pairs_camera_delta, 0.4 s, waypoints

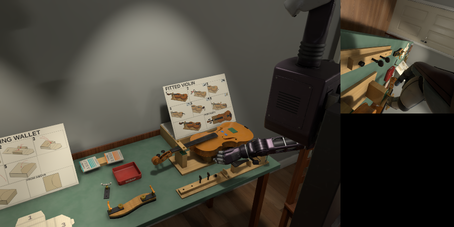R 223 206 1241, -60 3 80, -72 42 -55, 16, tips 12 19 105, 13 59 106, 6 37 62, -8 33 56, -18 33 50. Base. Camera 903, -1 -87 -49

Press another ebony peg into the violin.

position x=-69 y=+65 z=-30 rotation rx=-16.9 ry=-6.6 rz=-3.7 grip=+1 thumb thumb_x=+0 thumb_y=+0 thumb_z=+0 index index_x=+0 index_y=+0 index_z=+0 middle middle_x=-1 middle_y=+0 middle_z=+0 ring ring_x=+0 ring_y=+0 ring_z=-1 little little_x=+0 little_y=+0 little_z=+0 | base forward=+0 left=+0 turn_left=+0.0
